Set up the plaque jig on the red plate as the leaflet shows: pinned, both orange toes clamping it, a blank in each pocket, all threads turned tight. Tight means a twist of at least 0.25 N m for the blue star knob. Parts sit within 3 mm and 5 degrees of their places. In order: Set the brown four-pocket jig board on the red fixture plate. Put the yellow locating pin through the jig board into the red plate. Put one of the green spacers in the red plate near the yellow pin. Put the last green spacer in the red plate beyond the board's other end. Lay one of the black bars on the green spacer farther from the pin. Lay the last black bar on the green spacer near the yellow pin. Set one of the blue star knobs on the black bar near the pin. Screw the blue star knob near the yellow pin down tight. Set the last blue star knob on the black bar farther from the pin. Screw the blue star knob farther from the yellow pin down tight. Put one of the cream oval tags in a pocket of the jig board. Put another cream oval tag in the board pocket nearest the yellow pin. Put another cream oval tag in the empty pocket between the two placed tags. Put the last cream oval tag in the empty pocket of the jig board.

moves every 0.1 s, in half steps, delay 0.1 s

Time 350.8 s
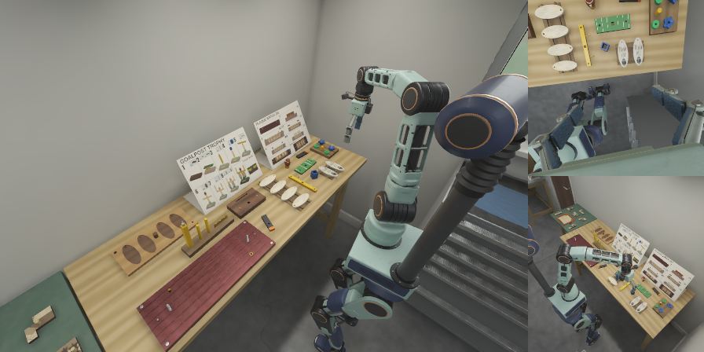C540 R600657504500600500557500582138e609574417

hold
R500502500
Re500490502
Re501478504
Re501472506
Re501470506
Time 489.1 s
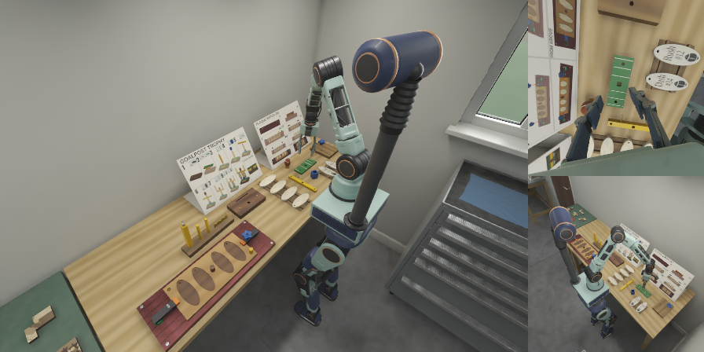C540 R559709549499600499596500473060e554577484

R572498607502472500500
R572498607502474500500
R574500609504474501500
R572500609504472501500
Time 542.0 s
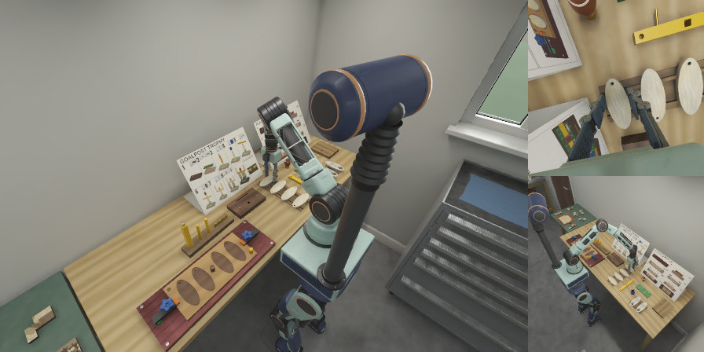C540 R505728513500600500574500433047e504600447

R500494500500500500490
R500480500
R500468498
R500460498
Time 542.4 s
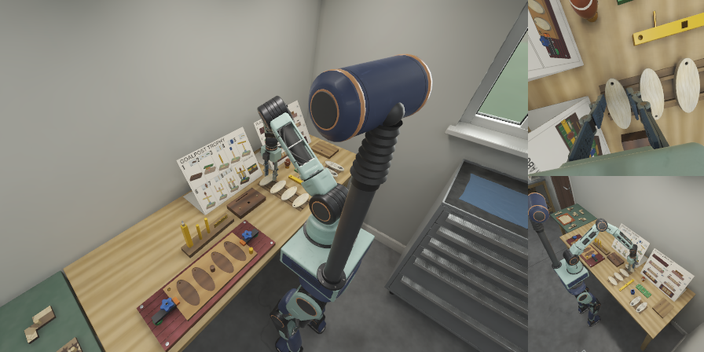C540 R505726513500600500574500433047e504599446

R500460500
R500466500
R500476502
R500490500
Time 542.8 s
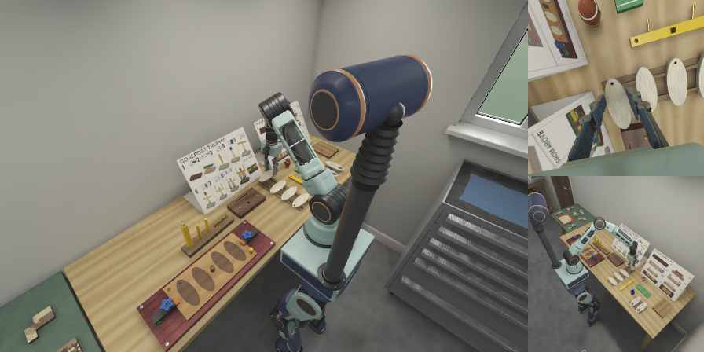C540 R505718513500600500574500433047e505595442

hold
hold
R495484489500496500500
R487468474500492500500
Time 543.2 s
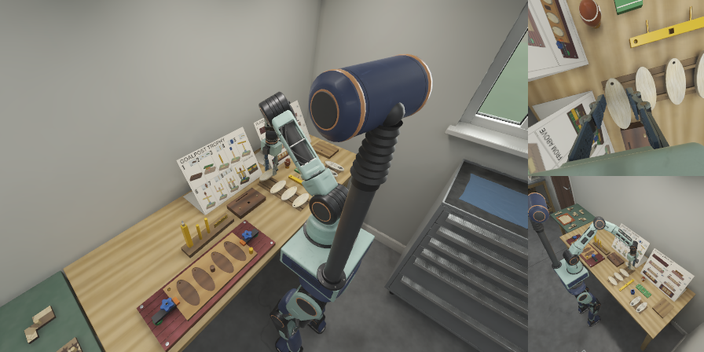C540 R504717513500600500574500433047e505594442

R471464444500484500500
R457474414500474500500
R448486394500468500500
R444494388498464500500
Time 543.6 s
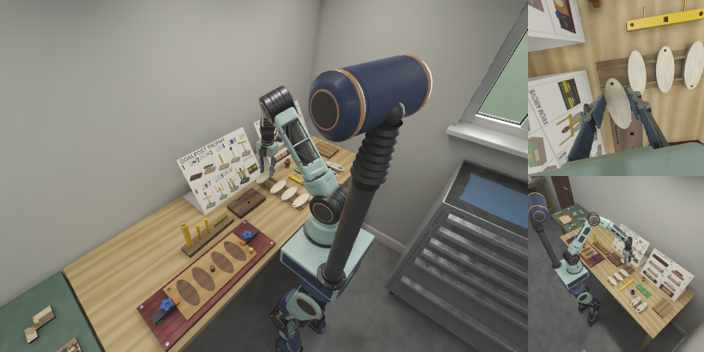C540 R497710499499600501584501445047e506585432

R443500385498464498500
R443500385498466498500e497472433
R443500385498466500500e499476435
R444500388498464500500
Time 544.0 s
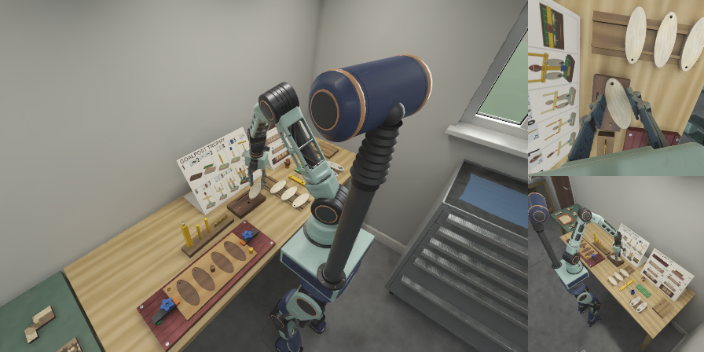C540 R485710473500600501595500469047e506577416

R444500388498464500500
R445500386498466500500
R444500388498466500500
R444500390498464500500
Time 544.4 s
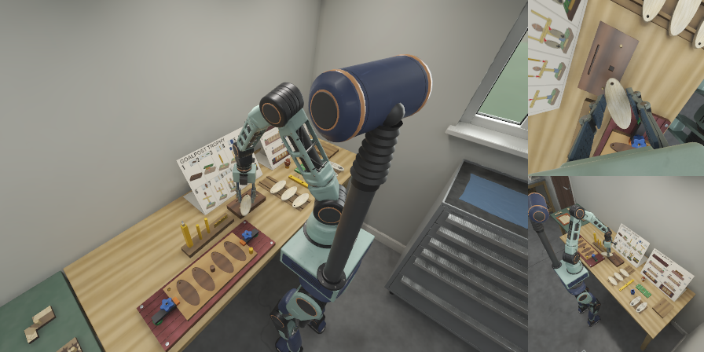C540 R473710448500600501600500496047e507572403

R443500387498464502500
R444500388498466502500
R445500386498466500500
R444500388498464500500
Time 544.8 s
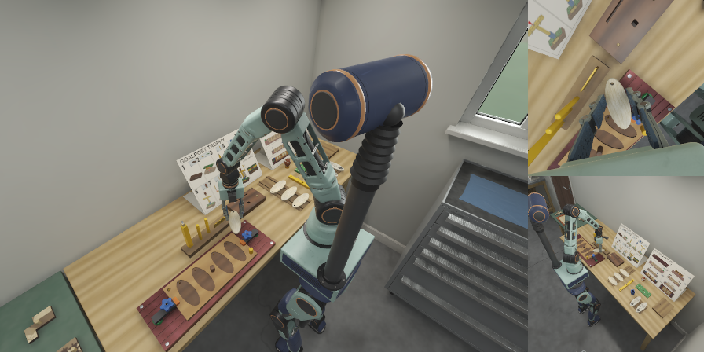C540 R461710423500600500597500522047e507571393

R443500387498464500500
R444498390500466502500
R443498387500466502500
R443500385498464502500
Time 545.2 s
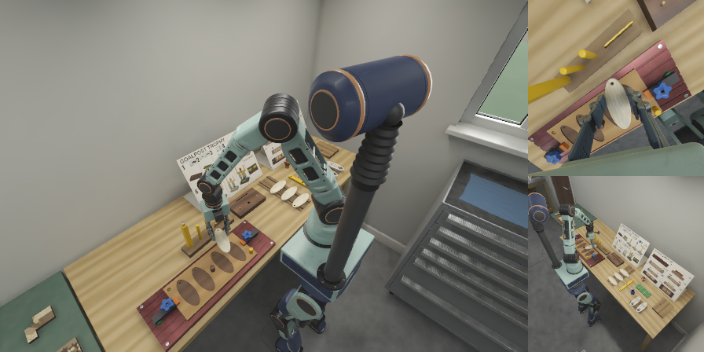C540 R449710398500600500588500548047e505572384

R444506388498464500500e474522454
R444514392500466500500
R454530407500472502500
R465546431498480502500
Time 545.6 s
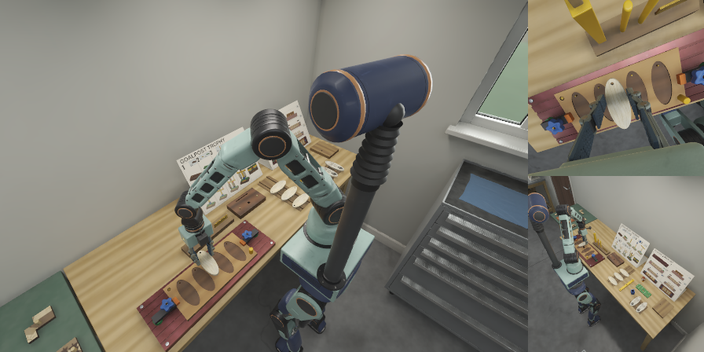C540 R437712374501600501573499569047e499577374

R480548465498488502500
R493540489
R500522500
hold
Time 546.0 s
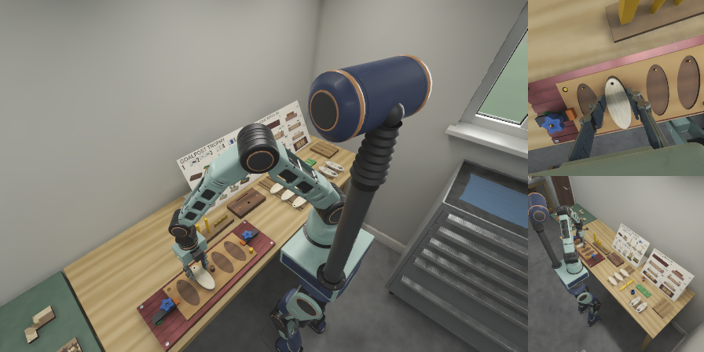C540 R433722367500600500567500574047e491584369

hold
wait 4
R500502502
R498504502500502500500
R498508502
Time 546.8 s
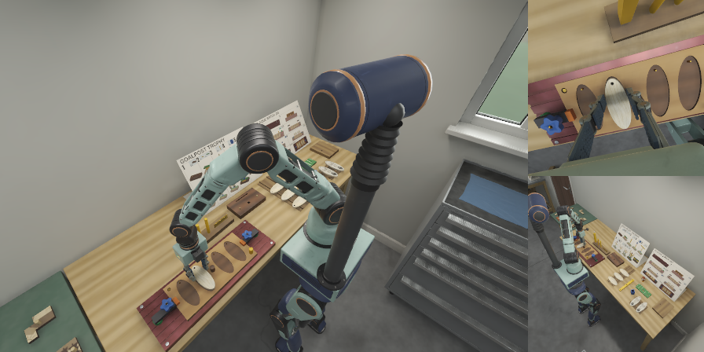C540 R433722367500600500567500574047e491584369

R498510500
R500510500
R500510500
R500508500
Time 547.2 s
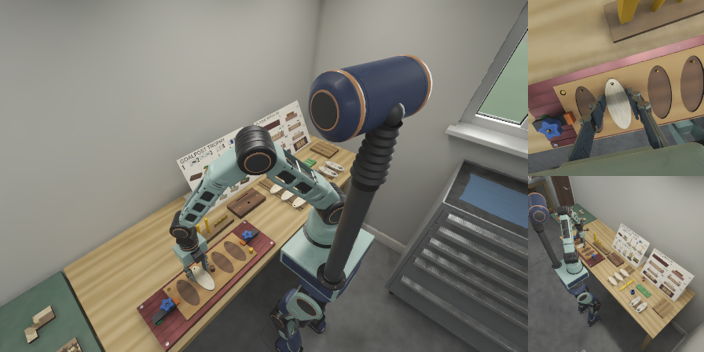C540 R433724367500600500568500573047e490585369

hold
hold
R500500500500500500510
R500498500500500500508
hold
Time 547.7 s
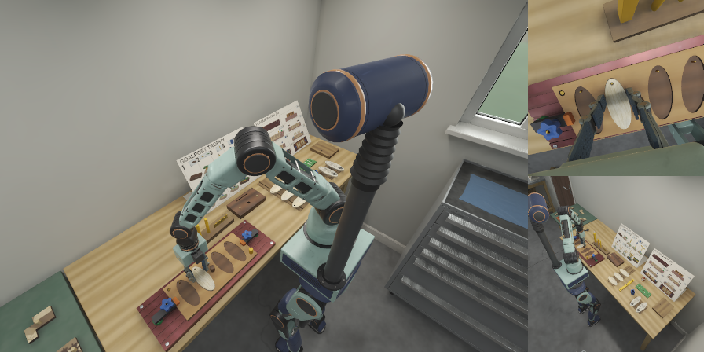C540 R433724367500600500568500573048e489586369

hold
hold
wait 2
R500478500
R503456504500498500505
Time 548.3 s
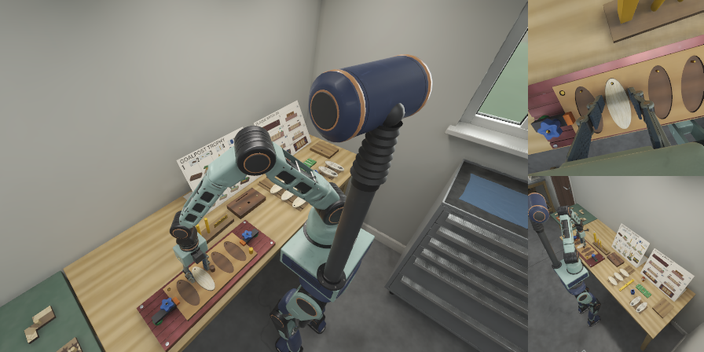C540 R433724367500600500568500573055e489586369

R520442531500488500500
R538444562500478500500
R555462588500468500500
R565486600502462500500
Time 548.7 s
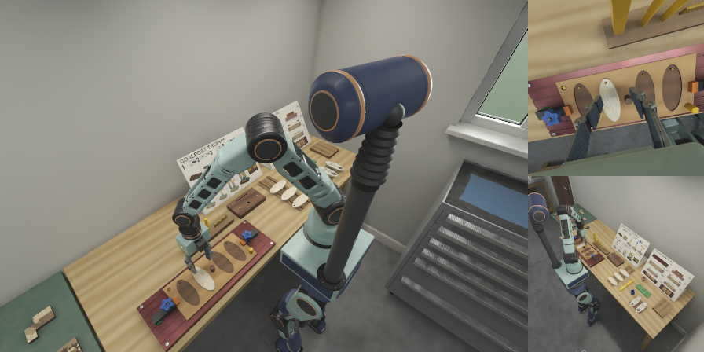C540 R437713374500600500561501579060e498578375

R568496606502460500500
R568498608500460498500
R568500608500460498500
R568502608502460498500
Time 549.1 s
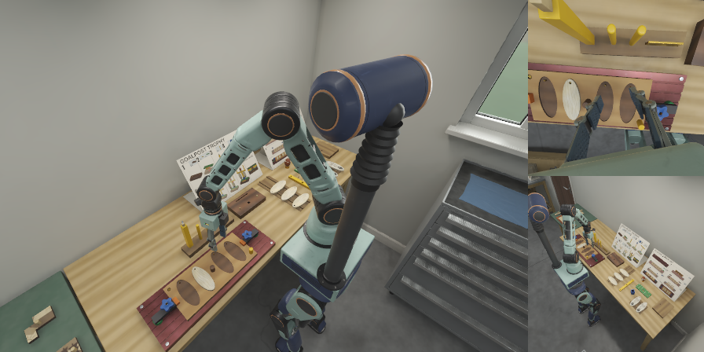C540 R451711397499600500535501593060e506571388

R568502606502460498500
R568500608502460498500
R566500608502460498500
R568500608502460498500
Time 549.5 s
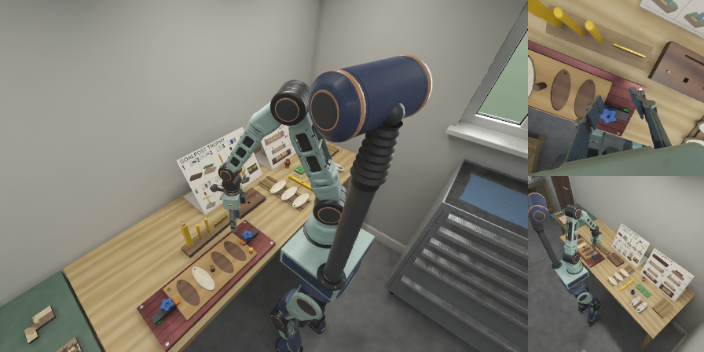C540 R466711421499600500506500600060e514569400

R568500608502458498500
R568500608502458498500
R566500606502460500500
R568500608502460500500
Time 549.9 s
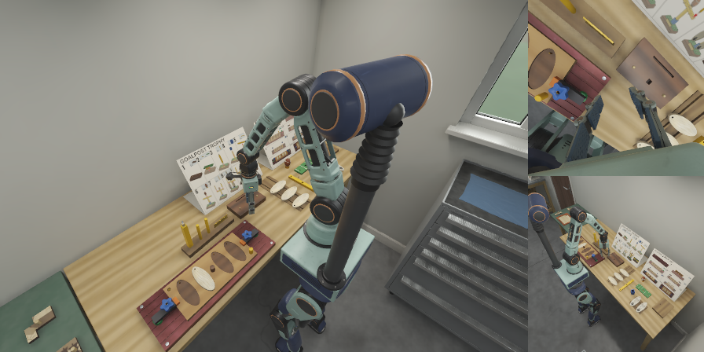C540 R481711445500600500475500597060e520568412

R570500610502460498500
R568500608502458498500
R566504606502460498500
R567510604502462498500e521524557
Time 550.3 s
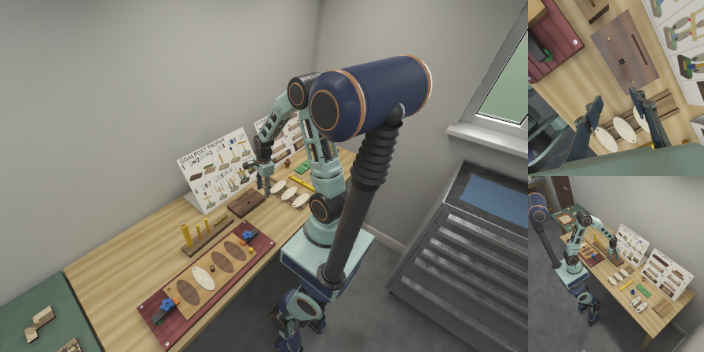C540 R496711469499600500447500585060e528571424

R558522595502464498500
R546534575502472498500
R528538546502482500500
R511536520
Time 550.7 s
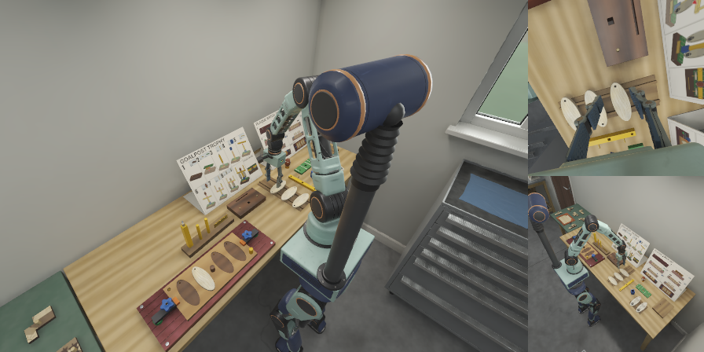C540 R509716489500600500427500568060e532577437

R503522504
R500508500
hold
hold
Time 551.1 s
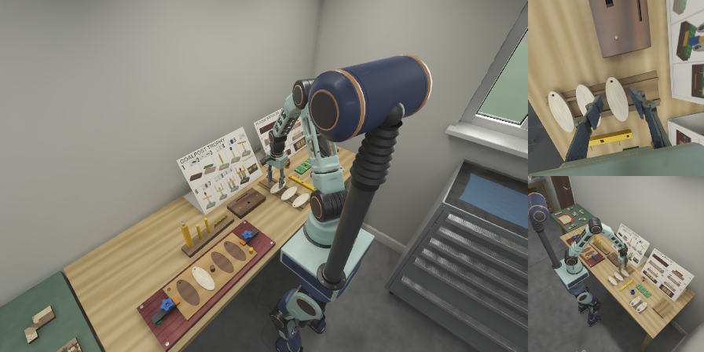C540 R510721492499600500424500566060e532580442

hold
R502516498500498498500
R504532499
R504538501
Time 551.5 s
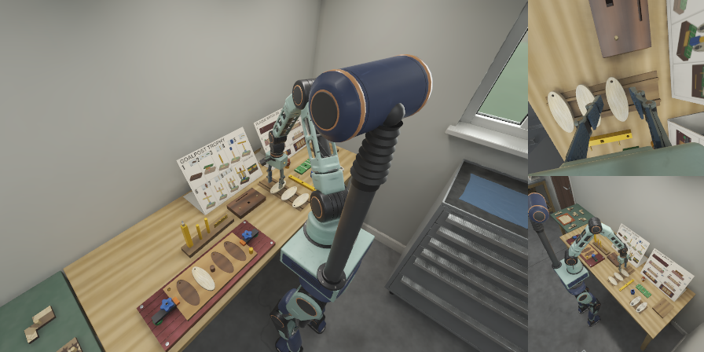C540 R510722491500600500424500565060e532581442

R502532500
R500518500
hold
hold
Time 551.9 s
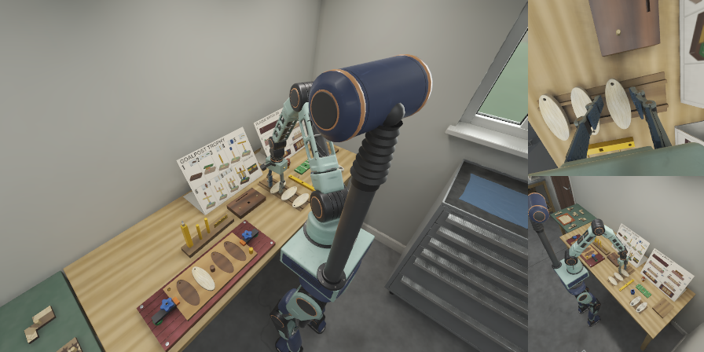C540 R511729491500600500424500565060e530585446

R500500500500500500460
R500500500500500500460
R500500500500500500460
R500500500500500500460
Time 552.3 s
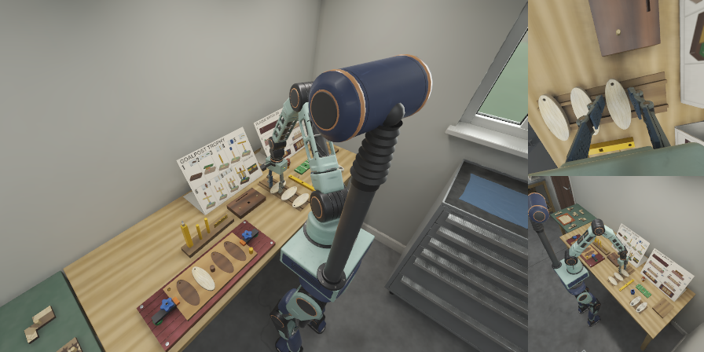C540 R511729491500600500424500565049e530585446

R500500500500500500490
R500500500500500500490
R500496500500500500490
R500484500
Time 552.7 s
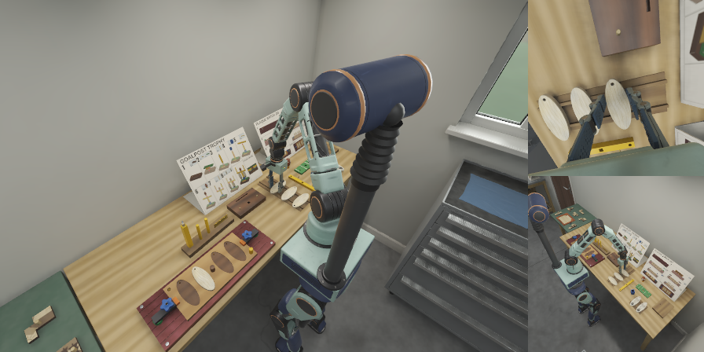C540 R511729491501600500424500565047e530585446

R500472500
R500466500
R500468500
R500482500
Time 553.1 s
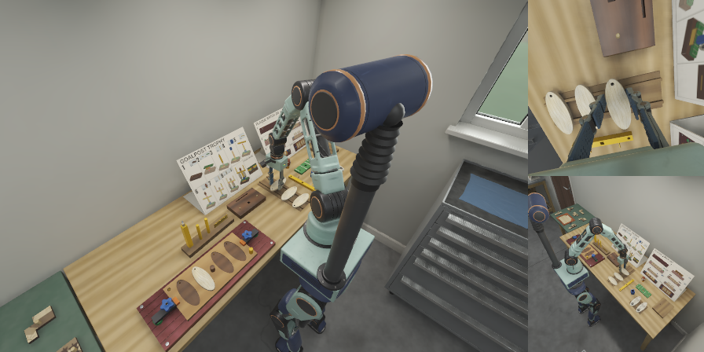C540 R511722491500600501424500565047e532582443

R500494500
hold
hold
R497480494500504500500
R491460481500510500500
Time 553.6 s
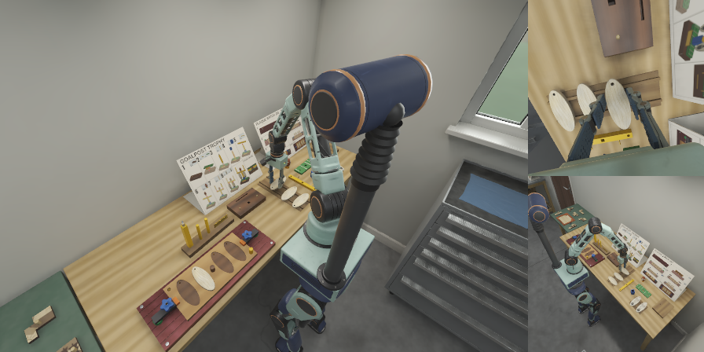C540 R511721491500600500424500565047e532580442

R473452448500524500500
R455456417498538500500
R443470399498548500500
R440484391498554500500
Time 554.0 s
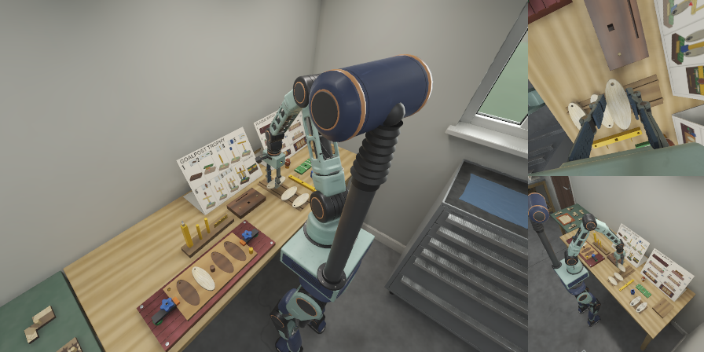C540 R505712481500600501437500577047e531573430

R439494387498556500500
R439500387498556500500
R439502387498556502500
R437500387498556502500
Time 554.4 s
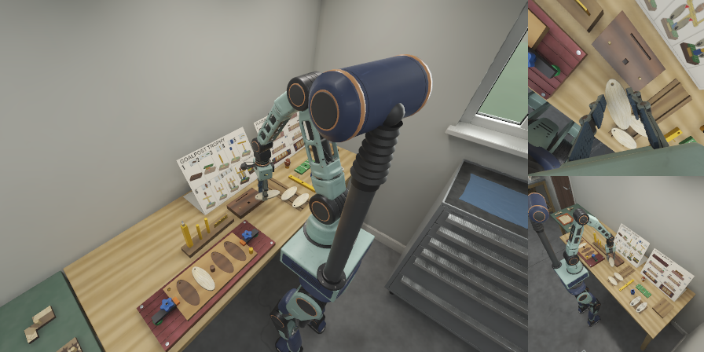C540 R492709456501600500473500596047e525568415

R439500387498556500500
R438500389498556500500e473496444
R438500389498556502500
R438500389498556502500
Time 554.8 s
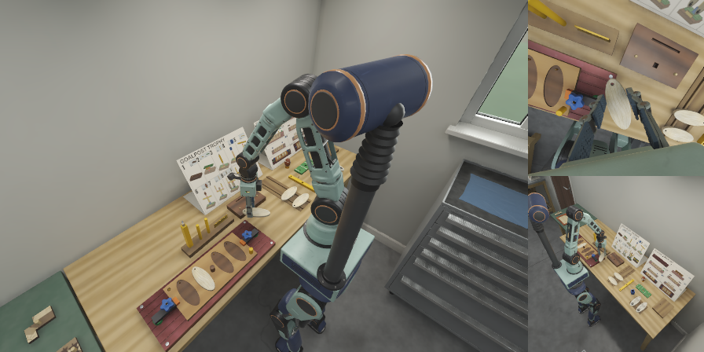C540 R479709431501600500516500599047e520567403

R438504389498556502500
R438510393498554502500
R449530410498544502500
R461546432498534502500
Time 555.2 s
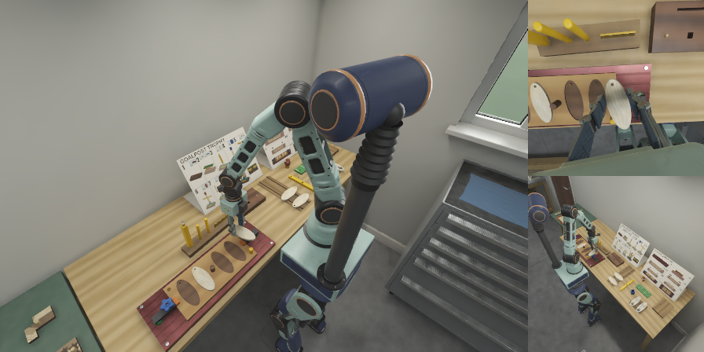C540 R465710407501600500555500584047e513568392

R478550465498518500500
R491544489
R500524500
R502508502500500502500
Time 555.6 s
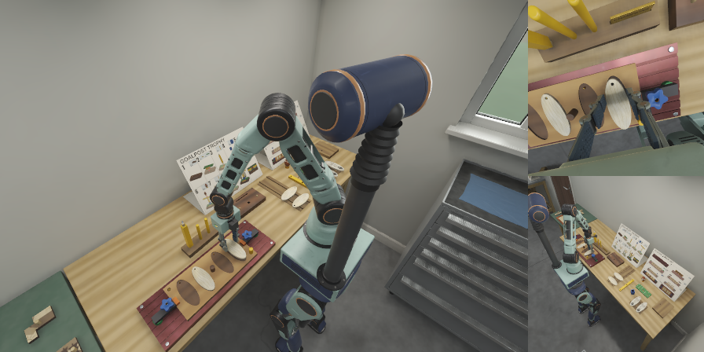C540 R460720397501600500567500574047e502573388

hold
hold
hold
hold
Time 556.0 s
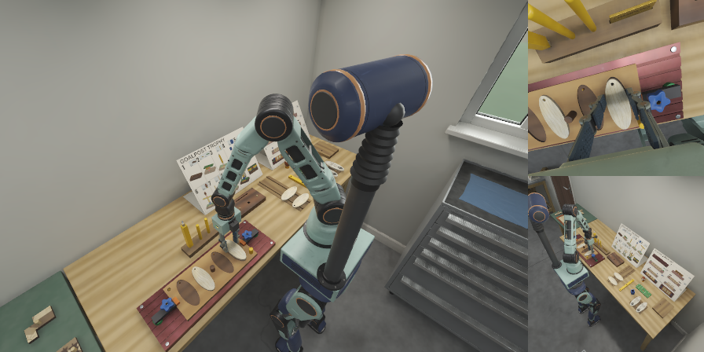C540 R460721397500600500567500574047e502574388

hold
R500502502
R500504502
R500508502
R500510500
R500510500
